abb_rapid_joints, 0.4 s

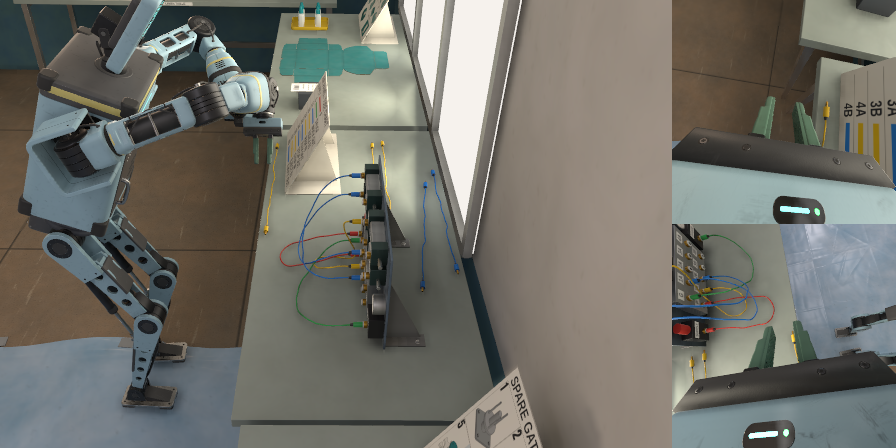R joints 132 -9 -115 72 106 -109 161, 482 -35 250, 0 -64 -77, -100 -1 0, 26. L joints 123 64 -127 128 59 -102 154, 368 433 118, 2 64 -77, 100 -5 -1, 26. Torso joints 443. Base. Camera 667 -1619 1218, 2 80 -61, 100 -1 1
T_ROB_R: MoveAbsJ [131.9,-9.0,-115.2,71.5,106.0,-109.3,160.7], vmax, fine, tool0;
T_ROB_R: g_MoveTo 26.1;
T_ROB_L: MoveAbsJ [122.6,63.8,-126.5,127.7,59.0,-102.0,154.0], vmax, fine, tool0;
T_ROB_L: g_MoveTo 26.1;
Set_torso [443.0];
Set_base [0.0,0.0,0.0];

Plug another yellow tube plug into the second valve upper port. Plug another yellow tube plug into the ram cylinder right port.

T_ROB_R: MoveAbsJ [132.0,-10.2,-118.6,71.5,107.6,-106.1,160.7], vmax, fine, tool0;
T_ROB_L: MoveAbsJ [122.5,61.9,-125.7,124.8,60.1,-101.2,153.0], vmax, fine, tool0;
Set_base [-0.3,0.2,0.0];
